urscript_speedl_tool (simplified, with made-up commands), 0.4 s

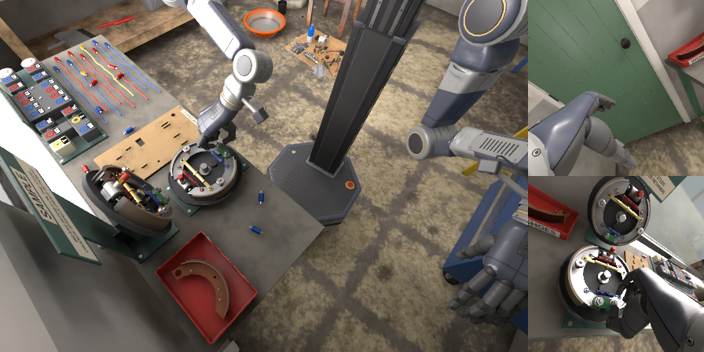R -113 563 402, 0 100 1, -91 0 -42, 10, tips 17 29 106, 17 65 108, 6 44 74, -10 40 66, -21 39 59. L 367 477 51, -17 96 -24, 56 29 77, 96, tips 15 12 123, 21 -106 124, 4 -106 125, -13 -107 122, -28 -104 102. Base. Camera 640, 2 88 48, 100 -2 0

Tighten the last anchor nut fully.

right: speedl(in_tool([0.032, -0.008, -0.001, -0.01, 0.00, -0.67]), a=5)
right: rq_move(228)
right: set_thumb([0.000, 0.000, 0.000])
right: set_index([0.000, 0.000, 0.000])
right: set_middle([0.000, 0.000, 0.000])
right: set_ring([0.000, 0.000, 0.000])
right: set_little([0.000, 0.000, 0.000])
left: speedl(in_tool([0.000, 0.000, 0.000, 0.00, 0.00, 0.00]), a=5)
left: rq_move(0)
left: set_thumb([0.000, 0.000, 0.000])
left: set_index([0.000, 0.000, 0.000])
left: set_middle([0.000, 0.000, 0.000])
left: set_ring([0.000, 0.000, 0.000])
left: set_little([0.000, 0.000, 0.000])
set_base([0.000, 0.000, 0.000])
